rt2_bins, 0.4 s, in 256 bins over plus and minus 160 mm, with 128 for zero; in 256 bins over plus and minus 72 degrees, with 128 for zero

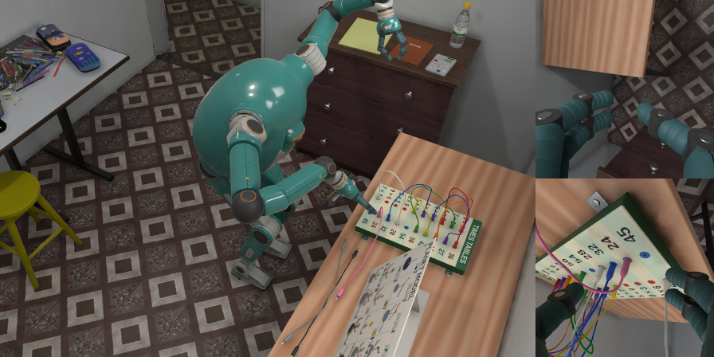R 497 -156 864, 55 35 -76, -76 60 -27, 79, tips 0 -49 146, 12 47 147, -12 48 147. L 367 402 1078, 46 -21 -86, -89 -6 -46, 22, tips 0 20 145, 12 -19 146, -12 -19 147. Base. Camera 769 -1339 2193, -33 61 -72, 88 48 0

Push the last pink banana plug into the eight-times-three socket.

0 125 126 132 128 128 128 93 128 128 128 128 128 128 128 128 128 128 128 128 128 128 128 211 128 128 128 128 128 128 128 128 128 128 128 128
